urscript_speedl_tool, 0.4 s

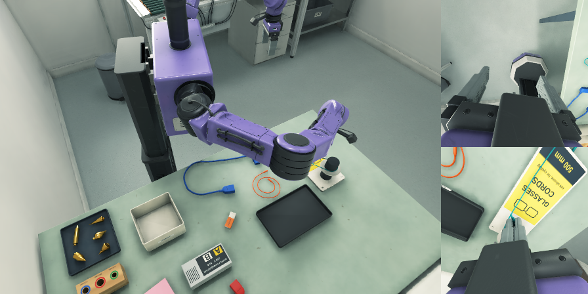R 364 811 615, 2 100 1, 27 -1 96, 5. L 220 672 1129, 0 100 0, 18 0 -98, 94. Base. Camera 921, 0 78 62, 100 0 0

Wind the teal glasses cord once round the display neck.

speedl(in_tool([-0.040, -0.244, 0.005, 0.00, -0.04, -0.01]), a=5) # right
rq_move(255) # right
speedl(in_tool([0.000, 0.000, 0.000, 0.00, 0.00, 0.00]), a=5) # left
rq_move(0) # left
set_base([0.000, 0.000, 0.000])
